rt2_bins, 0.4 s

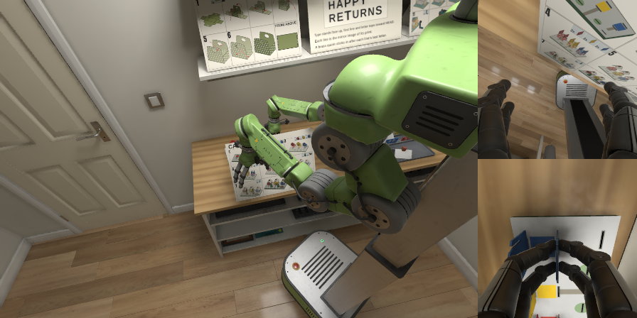R 622 -114 58, 2 2 -100, -92 39 -1, 0, tips 18 -6 146, 18 7 146, -18 6 147, -18 -6 146. L 405 219 219, 0 0 -100, 0 -100 0, 126, tips 18 74 147, 18 -74 147, -18 -74 147, -18 74 147. Base. Camera -64 561 932, 59 -36 -73, -61 -79 -10

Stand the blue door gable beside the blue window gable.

0 128 128 129 126 130 128 254 128 128 128 128 128 128 128 128 128 128 128 128 128 128 128 128 128 128 0 128 128 128 128 128 128 128 128 128 128 128 128 128 128 128
